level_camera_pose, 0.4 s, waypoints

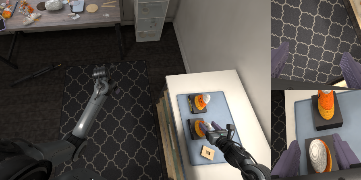R 402 742 79, -6 73 68, 100 0 8, 60. L -155 781 321, 7 100 5, 82 -3 -57, 94. Base. Camera 900, 0 93 36, 100 0 0
R600685270494573568600500508060 L461695330507600505582497443094 B500500500

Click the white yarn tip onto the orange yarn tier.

R601675259495573568600500508071
